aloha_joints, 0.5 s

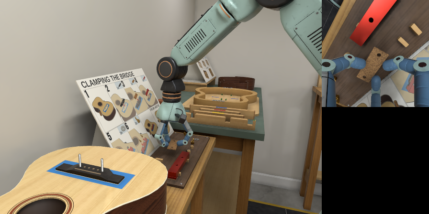R joints 14 21 100 3 48 -25, 460 -119 31, -1 0 -100, 99 16 -1, 32, tips 0 -27 133, 19 12 132, -18 12 132. Torso joints 154. Base. Camera 225 628 354, 33 -91 -24, -94 -35 2
[0.247, 0.369, 1.747, 0.059, 0.841, -0.442, 0.22, 0.000, -0.027, 0.133, 0.019, 0.012, 0.132, -0.018, 0.012, 0.132, 0.154, 0.000, 0.000, 0.000]

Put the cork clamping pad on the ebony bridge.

[0.099, 0.257, 1.630, -0.003, 1.065, -0.740, 0.12, 0.000, -0.024, 0.132, 0.017, 0.010, 0.131, -0.017, 0.010, 0.131, 0.154, 0.000, 0.000, 0.000]
